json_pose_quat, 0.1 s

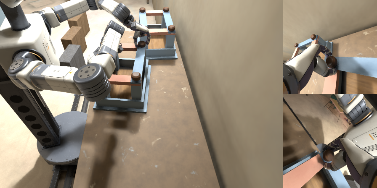R 347 -165 216, 0 0 -100, -98 -21 0, 52, tips 15 13 124, 24 81 125, 6 81 125, -10 41 65, -21 38 59. L 612 47 217, 0 -1 -100, -97 -23 0, 53, tips 15 -13 125, 23 -81 125, 6 -81 126, -10 -40 66, -22 -39 59. Camera 380 -898 821, 16 67 -73, 97 -24 -1
{"right": {"position": [0.347, -0.165, 0.216], "rotation": [0.000, -0.776, 0.630, 0.003], "gripper": 0.052, "thumb": [0.015, 0.013, 0.124], "index": [0.024, 0.081, 0.125], "middle": [0.006, 0.081, 0.125], "ring": [-0.010, 0.041, 0.065], "little": [-0.021, 0.038, 0.059]}, "left": {"position": [0.612, 0.047, 0.217], "rotation": [0.001, 0.784, -0.620, 0.004], "gripper": 0.053, "thumb": [0.015, -0.013, 0.125], "index": [0.023, -0.081, 0.125], "middle": [0.006, -0.081, 0.126], "ring": [-0.010, -0.040, 0.066], "little": [-0.022, -0.039, 0.059]}}

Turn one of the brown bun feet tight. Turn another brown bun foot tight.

{"right": {"position": [0.347, -0.166, 0.216], "rotation": [-0.003, -0.777, 0.629, 0.000], "thumb": [0.015, 0.014, 0.124], "index": [0.024, 0.080, 0.125], "middle": [0.006, 0.080, 0.125], "little": [-0.021, 0.039, 0.059]}, "left": {"position": [0.612, 0.048, 0.217], "rotation": [0.001, 0.785, -0.620, 0.000], "index": [0.023, -0.080, 0.125], "middle": [0.006, -0.080, 0.126], "little": [-0.021, -0.039, 0.059]}}
